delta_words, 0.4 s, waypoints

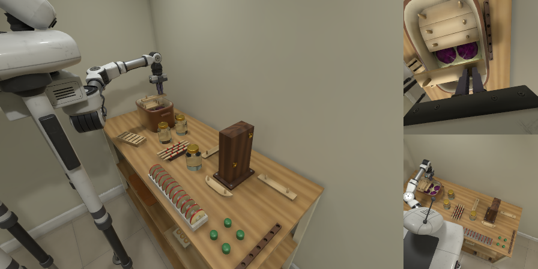R -302 422 1250, 0 100 -1, 77 1 64, 9. Base. Camera 1456, -2 53 85, 100 4 0

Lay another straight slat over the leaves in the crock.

R left 15 down 29 away 28 cw 1 close 9 B500500500
